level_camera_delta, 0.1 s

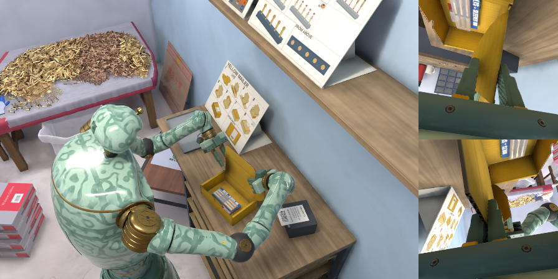R 123 1178 926, -47 64 60, -79 0 -61, 3. L 18 1195 1042, 46 65 -60, 79 0 61, 26. Base. Camera 1346, -3 71 70, 100 4 0

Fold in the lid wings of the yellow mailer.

R499501501500500500497 L512502491500500500500 B500500500
